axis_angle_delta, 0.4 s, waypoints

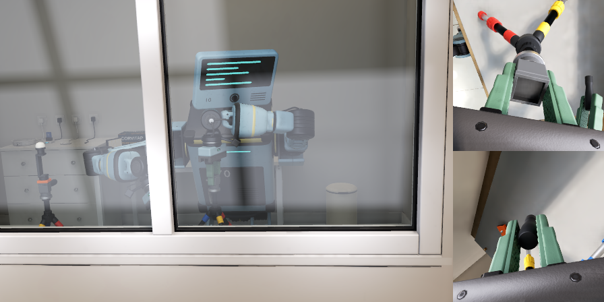R 587 -160 153, 40 43 -81, -55 -59 -59, 19. L 474 -20 261, 0 0 -100, 93 -38 0, 30. Base. Camera 2051 221 643, -98 -12 -17, -11 99 -4

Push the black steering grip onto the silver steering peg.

right position: -5.6 1.6 3.7; rotation: 0.86 0.22 -0.47 26.9; gripper: 0.0
left position: 0.0 0.0 0.0; gripper: 0.0
base: 0.0 0.0 0.0
